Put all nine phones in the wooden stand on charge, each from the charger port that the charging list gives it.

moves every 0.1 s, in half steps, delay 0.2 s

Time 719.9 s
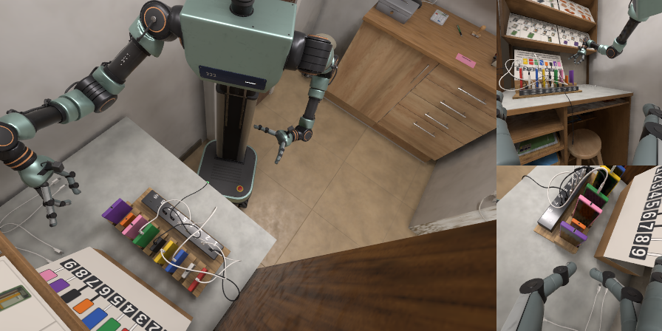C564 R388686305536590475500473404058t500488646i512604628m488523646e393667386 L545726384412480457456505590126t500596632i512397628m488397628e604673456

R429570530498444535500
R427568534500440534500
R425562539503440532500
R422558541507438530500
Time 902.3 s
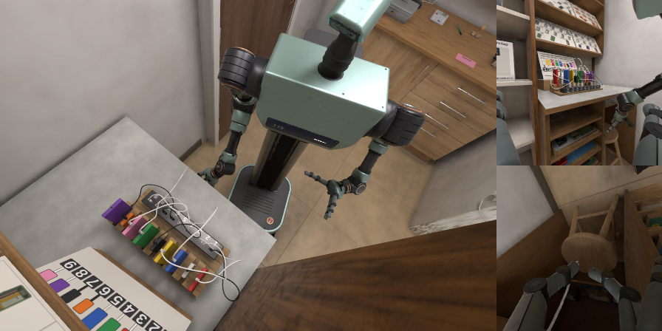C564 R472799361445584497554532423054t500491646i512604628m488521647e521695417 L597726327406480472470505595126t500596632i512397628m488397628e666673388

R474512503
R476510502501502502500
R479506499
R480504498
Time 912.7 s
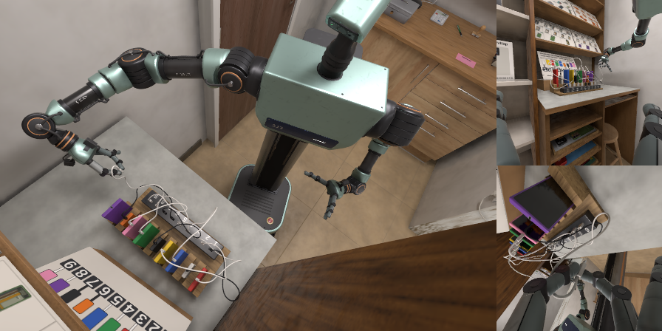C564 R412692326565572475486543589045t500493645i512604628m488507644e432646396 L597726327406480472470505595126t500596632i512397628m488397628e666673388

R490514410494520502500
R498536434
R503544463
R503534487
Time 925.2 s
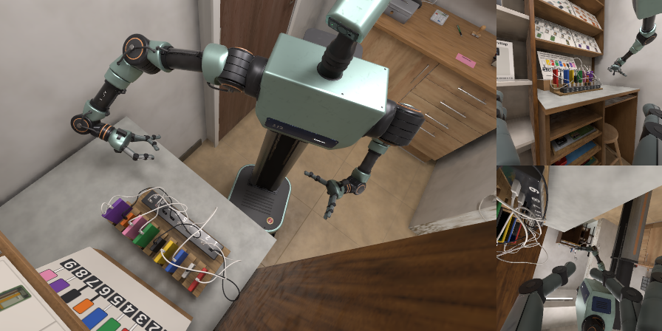C564 R433706353590534472518530594060t500486646i512604628m488523647e434642408 L597726327406480472470505595126t500596632i512397628m488397628e666673388

hold
hold
hold
hold
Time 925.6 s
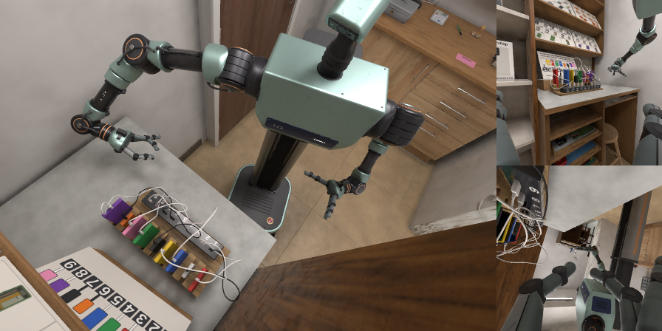C564 R433706353590534472518530594060t500486646i512604628m488523647e434642408 L597726327406480472470505595126t500596632i512397628m488397628e666673388

done
